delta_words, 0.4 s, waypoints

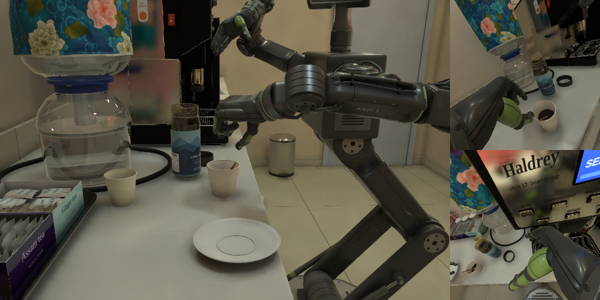R 19 11 1239, -3 67 -74, -94 23 24, 96, tips 15 -12 123, 21 106 124, 4 106 125, -13 107 122, -28 104 102. L 12 202 776, -22 87 44, 81 42 -41, 17, tips 15 -25 124, 15 -69 125, 6 -44 75, -10 -40 66, -21 -39 60. Camera 345, 0 28 96, 100 0 0

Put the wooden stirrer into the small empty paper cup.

R right 0 tipaway 0 L right 1 down 17 near 14 tipnear 3 cw 13 tipleft 6 close 1t500500500i499499500m500500500r500500500l501500500
